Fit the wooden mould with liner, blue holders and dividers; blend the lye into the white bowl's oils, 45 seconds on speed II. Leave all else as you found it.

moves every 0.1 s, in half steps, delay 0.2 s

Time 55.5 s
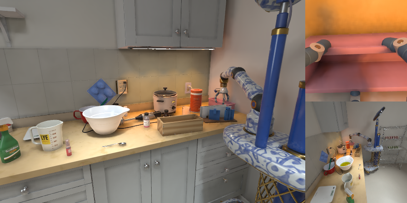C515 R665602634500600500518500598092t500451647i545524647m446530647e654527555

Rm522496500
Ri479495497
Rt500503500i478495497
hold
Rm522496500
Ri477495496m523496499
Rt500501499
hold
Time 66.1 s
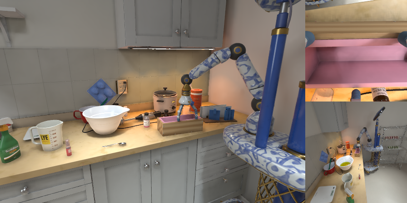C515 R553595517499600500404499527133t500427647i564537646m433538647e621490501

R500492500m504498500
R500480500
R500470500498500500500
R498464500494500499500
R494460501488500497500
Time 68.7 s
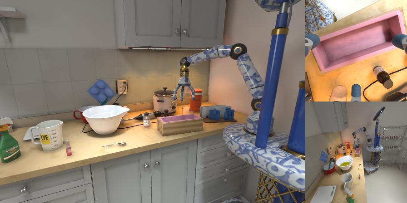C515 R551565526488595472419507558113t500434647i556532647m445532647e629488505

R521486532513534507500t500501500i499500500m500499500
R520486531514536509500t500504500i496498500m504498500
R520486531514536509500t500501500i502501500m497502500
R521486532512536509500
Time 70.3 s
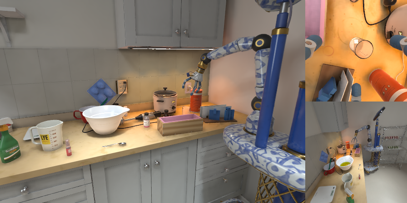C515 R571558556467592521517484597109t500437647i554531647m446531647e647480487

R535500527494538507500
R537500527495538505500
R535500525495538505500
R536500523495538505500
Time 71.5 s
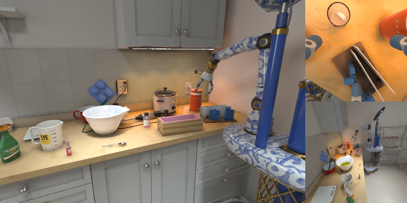C515 R596558569479592533586501551109t500437647i554531647m446531647e652479482

R545500490494538499500
R548500488492538498500
R546500486492538498500
R546500486492538498500
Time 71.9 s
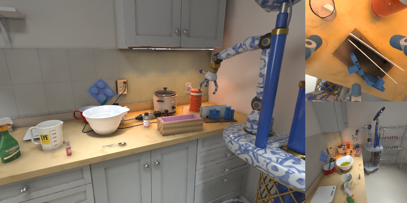C515 R606558567489594533597503525109t500437647i554531647m446531647e654479479

R547500484490538498500
R549500485490538498500
R548500486493538496500
R546500486493538496500
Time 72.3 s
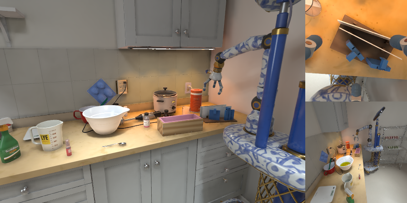C515 R617558564498596528600503496109t500437647i554531647m446531647e655479476

R546502486490536498500
R542502489492532498500
R533500489494526499500
R518500494496516499500
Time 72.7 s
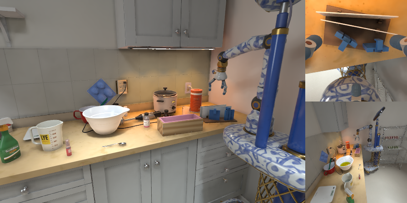C515 R627558561506597522595501469109t500437647i554531647m446531647e655479475

hold
R500500500
hold
hold
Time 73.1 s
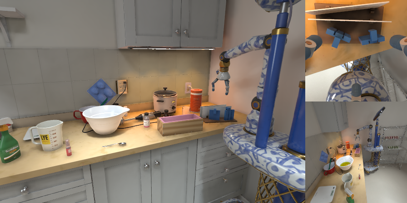C515 R630558560509598519591500459109t500437647i554531647m446531647e655479475

hold
R500500502
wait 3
R513506507496496501500t500507500i496498500m504497500
R527514515491494502500t500513500i491495500m509494500
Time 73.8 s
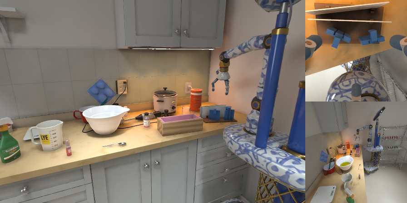C515 R630558560509598519591500460109t500437647i554531647m446531647e655479475

R545522527485490505500i490494500m510494500
R558528534482486508500t500508500i490494500m510494500
R558536534482486508500i490494500m510494500
R549542528484488507500t500503500i490494500m510494500
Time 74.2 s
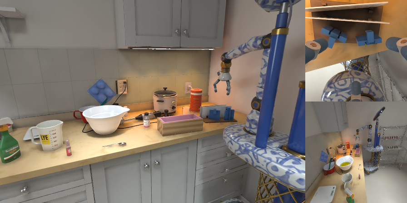C515 R637562563505599511594499465089t500449647i546526647m454526647e654479482

R534544520489490504500t500504500i490494500m510494500
R520544511494494501500t500509500i489494500m511494500
R509538504t500512500i489494500m511494500
R504530501500500500500t500512500i494497500m506497500
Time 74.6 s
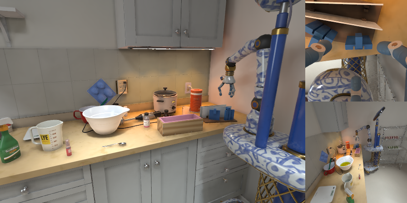C515 R647571569500600500596500473069t500453647i535520647m465520647e653480493

R502518500t500512500i495497500m505497500
Rt500503499i496498499m504498499
Rt500506498i489494497m511494497
Rt500504500i498499500m501499500
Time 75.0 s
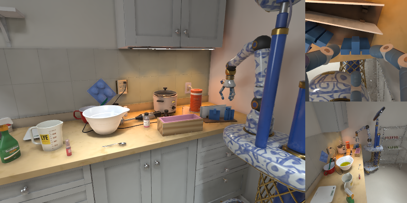C515 R648577569500600500596500474046t500468647i526515647m474515647e653481495

R498502500t500506499i496497498m504497498
R499512494t500501501i504502501m496502501
R503524486t500500501
R505540479t500499501
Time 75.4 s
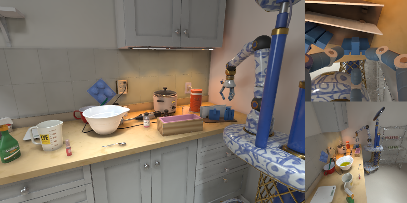C515 R647577569500600500596500474034t500473646i521512645m479512645e653481495

R506550473500498502500
R505548477
R504538484
R502530492
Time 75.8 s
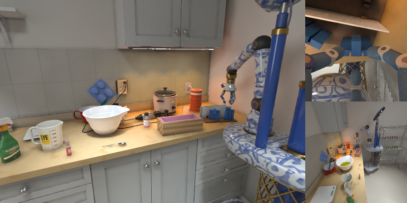C515 R648586564500600500597500474040t500472647i524514646m476514646e653481495

R501526496
R500524498
R500522500
hold
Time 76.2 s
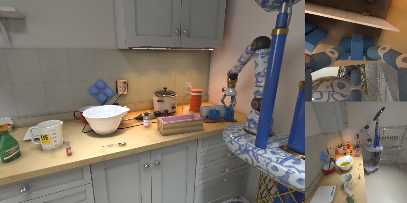C515 R649593562500600500597500475040t500472647i524514646m476514646e652481498

R500504500
hold
hold
Rt500503500i498499501m502499501
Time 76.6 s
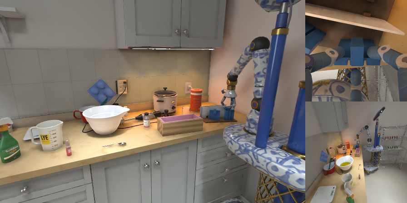C515 R649595562500600500597500474040t500472647i524514646m476514646e652482499

Rt500505500i496498501m504498501
Rt500505500i496498500m504498500
Rt500505500i495497500m505497500
Rt500505500i495497500m505497500
Rt500505500i495497500m505497500
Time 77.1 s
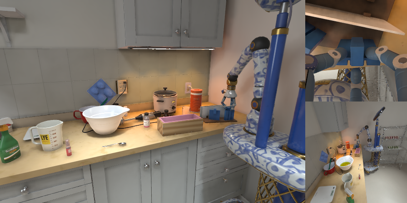C515 R649595562500600500597500474031t500477647i520512647m480512647e652482499

Rt500505500i495497500m505497500
Rt500505500m505497500
Rt500503500i499500500m505497500
Rt500504498i494497497m505497497
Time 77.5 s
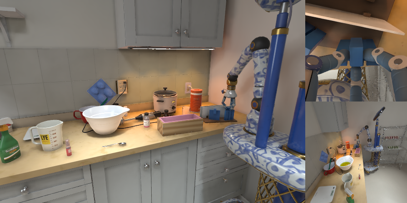C515 R649595562500600500597500474020t500482647i517509648m484509647e652482499

Rt500509495i486492492m512493492
Rt500514492i480488488m518490488
Rt500511494i484491491m516492491
Rt500510495i485491492
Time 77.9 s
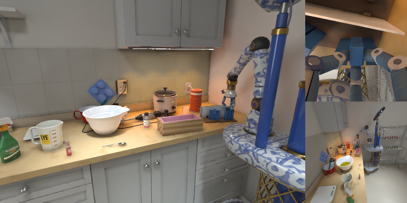C515 R649596562500600500597500474017t500484646i515509646m485508647e652482499

hold
hold
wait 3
R502488500
R502478500
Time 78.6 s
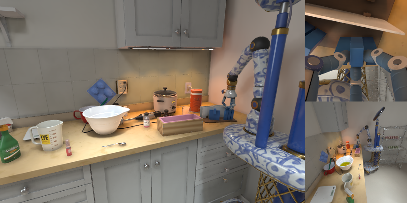C515 R649595562500600500597500474017t500484646i515509646m485508647e652482499

R500470500i487489492m509495494
R498468500m507496496
R500470500
R500474500t500512495i485487491m509495495
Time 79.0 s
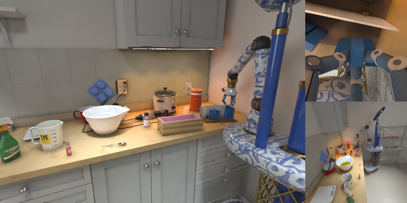C515 R649590562500600500597500474013t500484646i514510646m491505644e653481496

Rt500513494i483486489m511494494
R500496500t500515492i482484487m513493492
hold
hold
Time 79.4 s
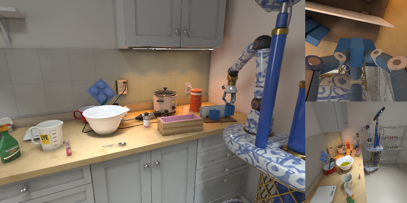C515 R649587562500600500597500474012t500484646i514509646m491505644e653481494

R500480500m512494493
R500456500
R500430498
R500414498i482483487
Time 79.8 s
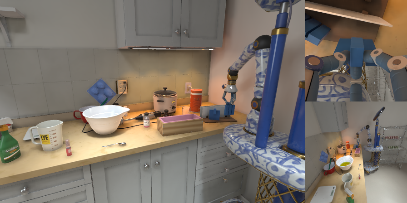C515 R649582562500600500597500474012t500485646i514509646m491505644e653480491

R496420499500494500500
R489438502502486498500
R485458505502478498500
R480472506504472499500
